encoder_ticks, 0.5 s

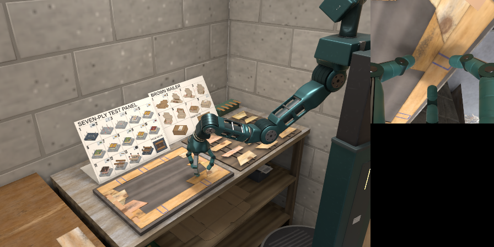R joints -79 48 67 -32 -96 -126, 237 534 81, -6 -2 -100, -96 -26 7, 61, tips 0 -39 152, 33 19 152, -34 19 152. Torso joints 605. Base. Camera -765 1122 867, 80 -42 -44, -48 -88 -3
1153,2594,2813,1683,957,620,61,0,-39,152,33,19,152,-34,19,152,605,0,0,2048

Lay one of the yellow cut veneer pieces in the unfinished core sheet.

1229,2579,2855,1662,912,632,53,0,-34,152,28,16,151,-29,16,151,605,0,0,2048
